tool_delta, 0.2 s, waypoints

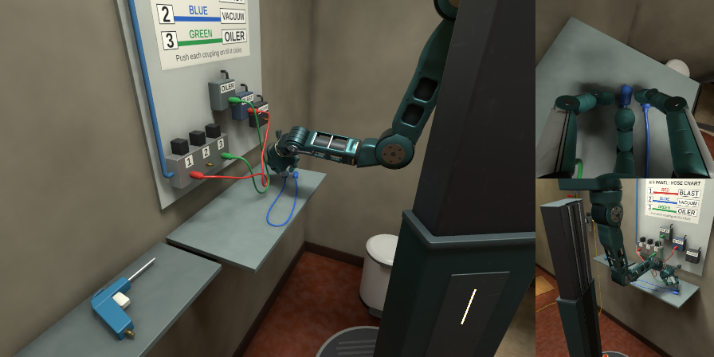R 52 479 990, 14 83 54, 88 14 -46, 32, tips 0 -25 147, 22 13 153, 18 -11 99. Base. Camera 502, -1 45 89, 100 2 0

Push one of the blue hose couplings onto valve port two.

R494501510500500500501t500500500i500500500m500500500 B500500500
